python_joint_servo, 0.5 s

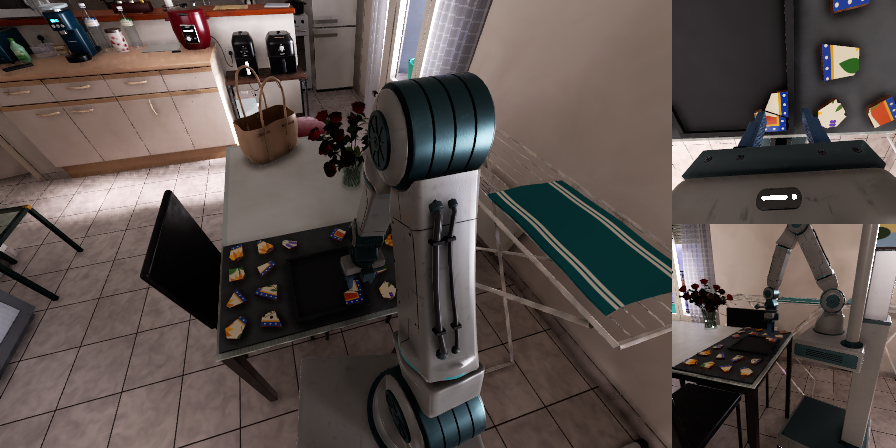R joints -17 23 -7 139 10 18 -13, 381 61 822, 1 0 -100, 26 -97 0, 51. Torso joints 480. Base. Camera 2 148 1490, 68 -3 -74, -4 -100 0
arm.servo_j([-0.303, 0.396, -0.129, 2.434, 0.167, 0.309, -0.236])
arm.gripper.move(0.051)
torso.move(0.480)
base.move(0.000, 0.000, 0.000)

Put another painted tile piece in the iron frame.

arm.servo_j([0.200, 0.414, -0.005, 2.387, 0.000, 0.339, -0.891])
arm.gripper.move(0.055)
base.move(0.000, 0.000, -0.001)
